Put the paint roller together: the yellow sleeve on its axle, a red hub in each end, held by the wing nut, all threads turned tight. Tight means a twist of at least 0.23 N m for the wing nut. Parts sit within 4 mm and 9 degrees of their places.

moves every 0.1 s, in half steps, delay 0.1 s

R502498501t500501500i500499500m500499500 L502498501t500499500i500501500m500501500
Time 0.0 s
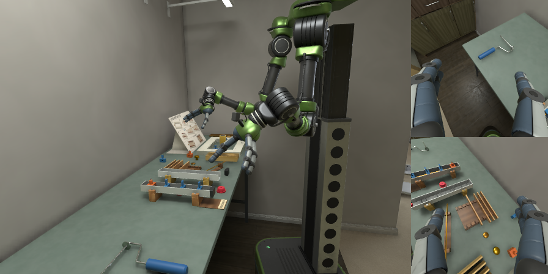C513 R482560595436561454431479569126t500425646i512574647m488574647e588548628 L514560417445569453440507580126t500575645i512426647m488426647e600549497

R502498501499500502500t500509500i500491500m500491500 L498498504496502500500t500491500i500509500m500509500
R504498500498498504500t500512500i500488500m500488500 L494496508489508499500t500488500i500512500m500512500
R506500496496496507500t500511500i500489500m500489500 L483496516476518499500t500489500i500511500m500511500
R511500492495492511500t500510499i500490499m500490499 L468492524461528499500t500489500i500511500m500511500
R512502488492488516500t500511500i500489500m500489500 L455492538444540497500t500489500i500511500m500511500
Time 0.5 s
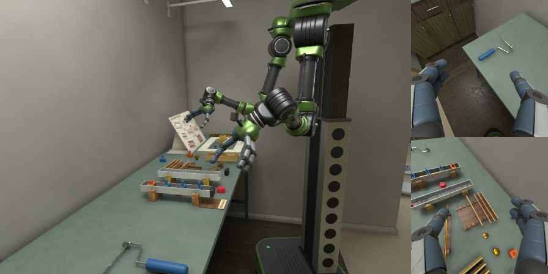C513 R483559595435559452430479569107t500437646i512561647m488561647e589549628 L513559418442565451445514582108t500563646i512438647m488438647e600549499

R515502483489484522500t500511500i500489500m500489500 L443488548431550495500t500489500i500511500m500511500
R517502479488480525500t500512500i500488500m500488500 L436488562423558493500t500489500i500511500m500511500
R517502475486478529500t500511500i500489500m500489500 L433488572420562494500t500489500i500511500m500511500
R519504474486476533500t500511500i500489500m500489500 L435490582420566494500t500489500i500511500m500511500
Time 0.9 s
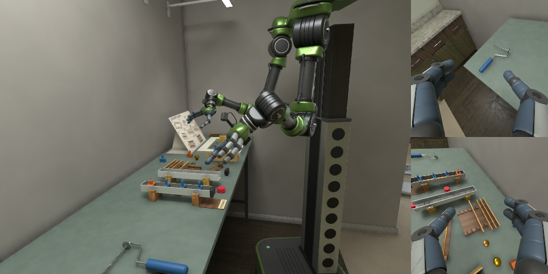C513 R485560592433548443427474563081t500450646i512548647m488548647e593549628 L503558425429547447469547583082t500550646i512451647m488451647e601550503

R519504474485476535500t500505500i500496500m500496500 L440494591423568493500t500489500i500511500m500511500
R519504474483476534500t500517498i500487499m500487499 L445498598423568493500t500496500i500503500m500503500
R517504475483474534500t500504500i500497500m500497500 L452500603423570493500t500484497i500513498m500513498
R517504475483474534500t500517497i500486498m500486498 L459506611426572493500t500496499i500503499m500503499
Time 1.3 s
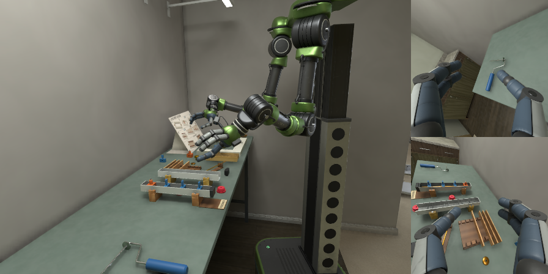C513 R487560587434533433425466557064t500459646i512541647m488541647e596550627 L493556438415531458496576564062t500540646i512461647m488461647e602551507

R517502475483474534500t500495500i500503500m500503500 L463510616426572493500t500483496i500514498m500514498
R517502475483476534500 L473516618427574491500t500504501i500498501m500498501
R517502475485476535500 L481520620427574491500t500505501
R517502475485474535500 L490526620429574490500
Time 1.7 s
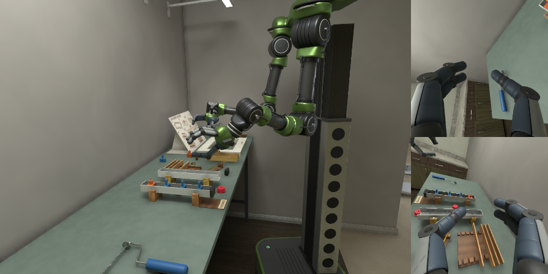C513 R490560582441511420425455549057t500463645i512537646m488537646e595550627 L486558459403522487519596518044t500530644i512469646m488469646e605551511

R515504474485474535500 L497532619430576488500
R514504476483474534500 L505538616430576488500
R514504476483474534500 L514542612430576488500
R514502476483474534500 L523546607433578487500
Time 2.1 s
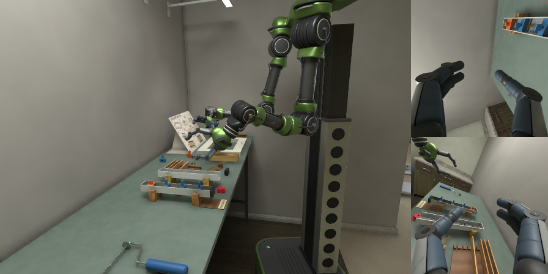C513 R492561578451496413428446543061t500461645i512539646m488539646e593549627 L485563476405528515524594476055t500537645i512465647m488465647e607551513

R515502474485476535500 L531548600433578487500
R515500474485476535500 L537550592434578485500
R515502474483476534500 L544552584434576485500
R513502473483474534500 L549552573435576483500
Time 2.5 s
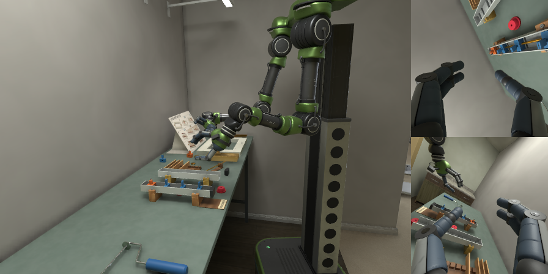C513 R494561574466480408433436539061t500460645i512539646m488539646e587548627 L489571494420545539510576435055t500537645i512465647m488465647e610552515

R514502471485474535500 L553554564435576483500
R514502471485474535500 L555550551436574484500
R514502471485474535500 L558548542437574483500
R514500471485474535500 L558544531437572483500
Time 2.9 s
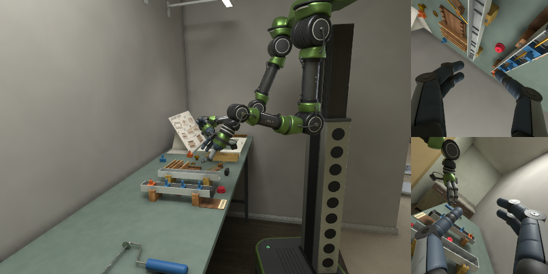C513 R496561569485466407441427536061t500460645i512539646m488539646e578545626 L498580505444568548483547413055t500537645i512465647m488465647e614552516

R514500471485476535500 L557540524437572483500
R515500469486476533500 L556536514437572483500
R516502468486476533500 L555532507438570481500
R515500469484476532500 L551538501440566482500
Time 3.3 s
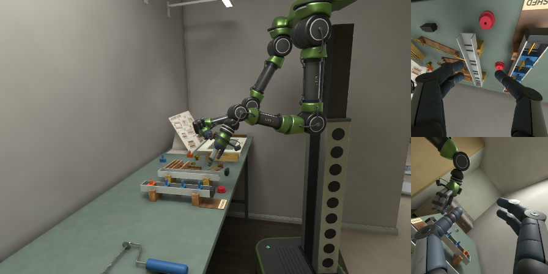C513 R499561564508456410453419535061t500460645i512539646m488539646e566539623 L508589509472590535447516417055t500537645i512465647m488465647e618551516

R517500470485476531500 L543548499446558483500
R515500474489480528500 L528566502460544487500
R513500478491482522500 L513582506477526493500
R510498485494488517500 L505580509
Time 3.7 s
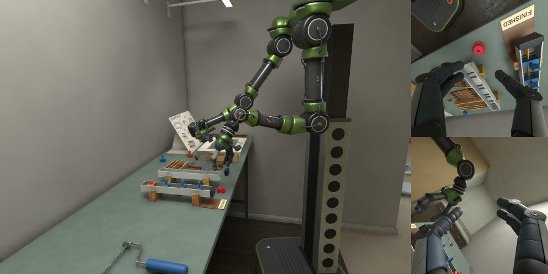C513 R502562559526452416462415536061t500460645i512539646m488539646e556532620 L515598509489598514424501435055t500537645i512465647m488465647e621551516

R508498488494492513500 L501564507
L501540507
R504498497498498504500
hold
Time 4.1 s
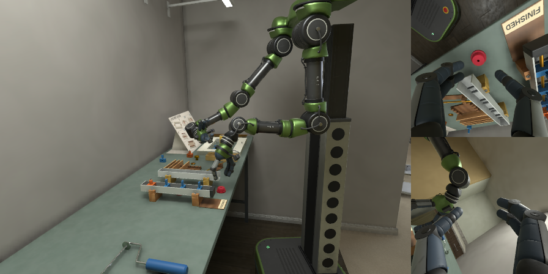C513 R503562557533452419466414538061t500460645i512539646m488539646e552529618 L515608510490599512422500437055t500537645i512465647m488465647e621551515

hold
hold
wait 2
R504498500
R506496501
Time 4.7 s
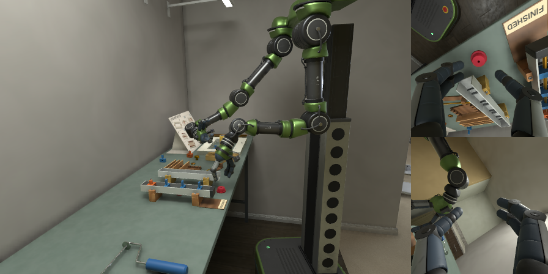C513 R502562557534452419466414537061t500460645i512539646m488539646e551528618 L515608510490599512422500437055t500537645i512465647m488465647e621551515

hold
hold
hold
L502498501
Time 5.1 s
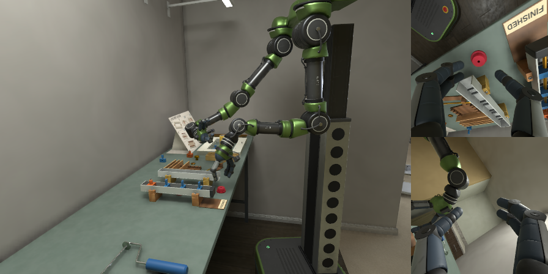C513 R503561557534452419466414537061t500460645i512539646m488539646e552529618 L515608510490599512422500437055t500537645i512465647m488465647e621551515

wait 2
L502504501
L501514503
L500530504
L497544505
L496554507
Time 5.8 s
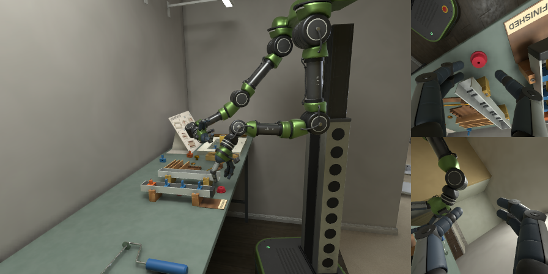C513 R503561557534452419466414537061t500460645i512539646m488539646e552529618 L515611510490599512423500437055t500537645i512465647m488465647e621551515

L496556507
L497552505
L499542506
L500528504500502500500
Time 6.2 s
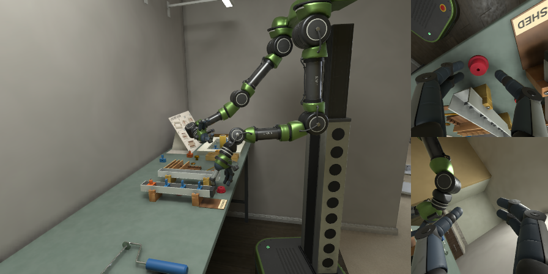C513 R503561557533452419466414537061t500460645i512539646m488539646e552529618 L514620511490599512423500437055t500537645i512465647m488465647e619551515

hold
L502506501
L502502501500500500500
hold
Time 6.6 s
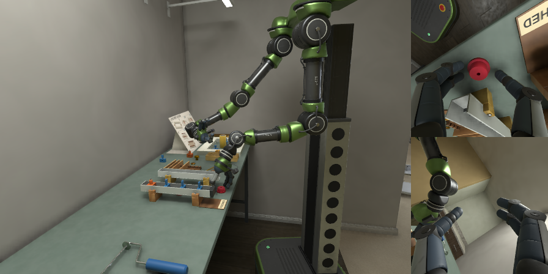C513 R503561557534452419466414537061t500460645i512539646m488539646e552529618 L513623512490599512422500437055t500537645i512465647m488465647e618551515

hold
Lt500495500i500505500m500505500
hold
Li500505500m500505500
Lt500495500i500505500m500505500
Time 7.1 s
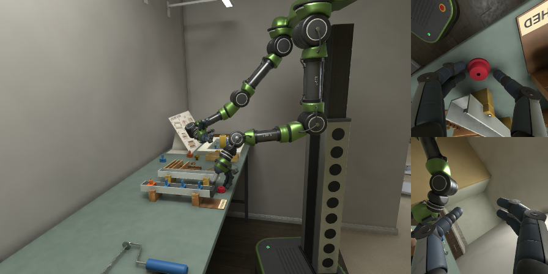C513 R503561557534452419466414537061t500460645i512539646m488539646e552529618 L513623512490599512422500437048t500533645i512468647m488468647e618551515

Lt500495500i500505500m500505500
Lt500495500i500506500m500506500
Lt500495500i500506500m500506500
Lt500495500i500506500m500506500
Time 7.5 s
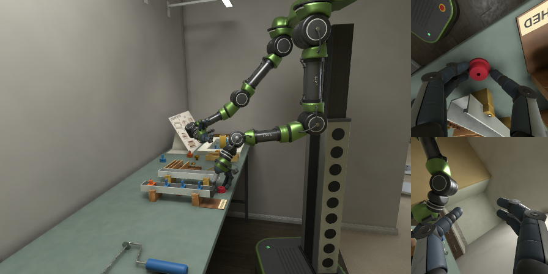C513 R503561557534452419466414537061t500460645i512539646m488539646e552529618 L513623512490599512422500437037t500528645i512474647m488474647e618551515

Lt500495500i500506500m500506500
Lt500495500i500506500m500506500
Lt500501500i500506500m500502500
Lt500498499i500502499m500502499
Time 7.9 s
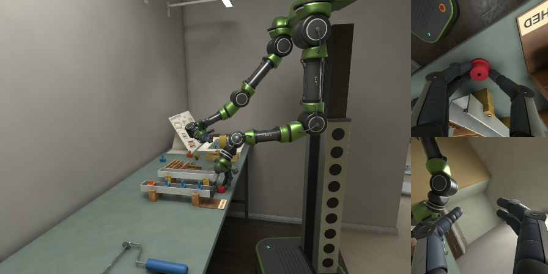C513 R503561557534452419466414537061t500460645i512539646m488539646e552529618 L513623512490599512422500437029t500525646i512478647m488479647e618551515

Lt500493498i500505498m500505498
Lt500487496i500508497m500508497
L500496500t500485496i500510497m500510497
R504496500 L503486499
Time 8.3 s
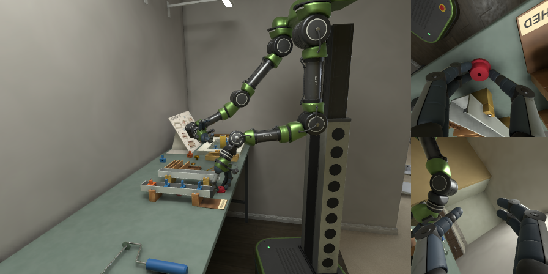C513 R503561557534452419466414537061t500460645i512539646m488539646e552529618 L513623512490599512422500437027t500523645i512478647m488479647e618551515

L504472497t500487496i500511496
R504496497 L507448495t500488496i500512496
R504494495502498501500 L509426491
L511408492
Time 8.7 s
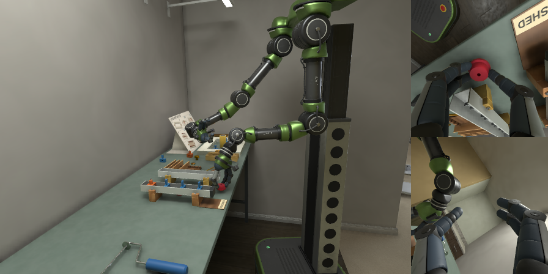C513 R503561557534452419466414537061t500460645i512539646m488539646e553529618 L514616511490599512422500437027t500523645i512478647m488479647e619551515

R503494495 L510398494
L506388501
L504382511504500502500
R503496499 L499382524513502506500
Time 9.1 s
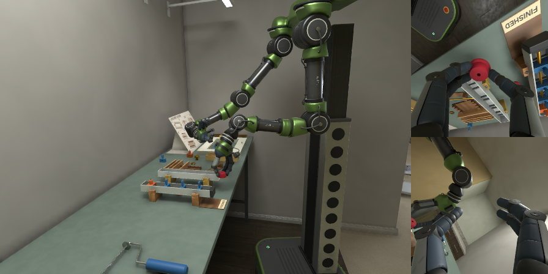C513 R503561556534452419466413536061t500460645i512539646m488539646e553529618 L515601510490599512422500437027t500523645i512478647m488479647e621551515

L496392536523502511500
L493408541532504516500
L494424544540504518500
L494436544544504519500
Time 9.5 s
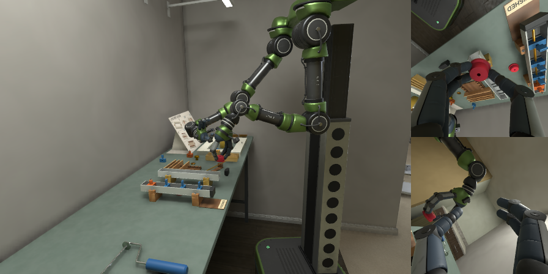C513 R503560556534452419466413536061t500460645i512539646m488539646e553529618 L513583517483595528421504439027t500523645i512478647m488479647e621551516

L494440544543504521500
L494442544543504521500
L494442544545504522500
L494442544545504522500
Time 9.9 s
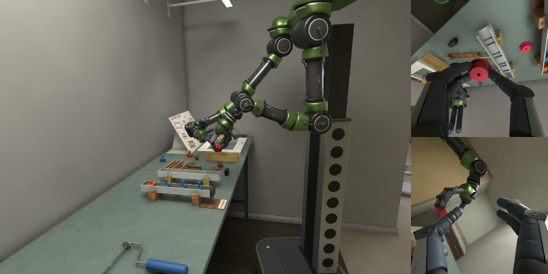C513 R503560556534452419466413536061t500460645i512539646m488539646e553529618 L512575524475584547419508442027t500523645i512478647m488479647e623551517

L492442543545506522500
L492442543545506522500
L492444543545504522500
L494444544545504522500
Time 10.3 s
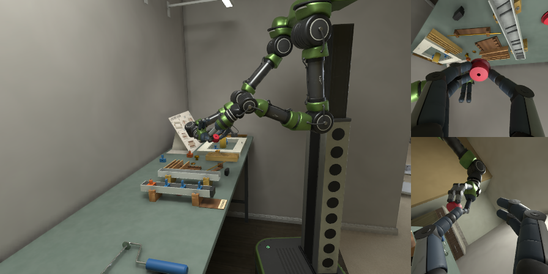C513 R503560556534452419466413536061t500460645i512539646m488539646e553529618 L510565531467566567416512447027t500523645i512478647m488479647e625551518

L494444544543504521500
L493446541539504519500
L494452535536502518500
L498464528527502513500
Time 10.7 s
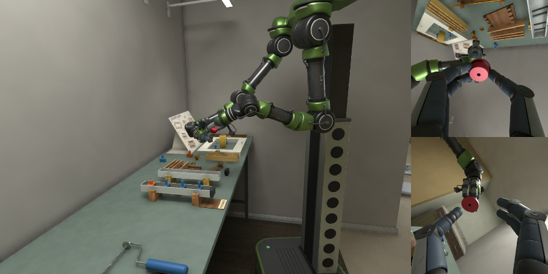C513 R503560556534452419466413536061t500460645i512539646m488539646e553529618 L509556538462545581414515452027t500523645i512478647m488479647e627550519

L499476520520502510500
L501486512
hold
hold
